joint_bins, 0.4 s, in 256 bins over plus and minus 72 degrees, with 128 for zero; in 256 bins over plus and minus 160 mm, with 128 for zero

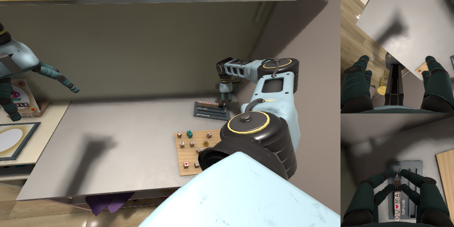R joints 51 89 -80 58 89 -73 -151, 263 -727 898, -25 -16 -96, -53 85 0, 13, tips 19 -15 131, 19 14 131, -19 15 131, -19 -15 131. L joints 122 -4 -106 48 -54 98 -39, 513 -31 1225, 0 0 -100, 0 -100 0, 112, tips 19 66 131, 19 -66 131, -19 -66 131, -19 66 131. Torso joints 761. Base. Camera 106 -61 1458, 44 -48 -76, -74 -68 0

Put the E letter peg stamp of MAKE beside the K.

123 120 126 119 131 134 127 30 128 128 128 128 128 128 128 128 128 128 129 128 128 128 128 128 128 128 128 255 128 128 128 128 128 128 128 128 128 128 128 128 128 128 128 128
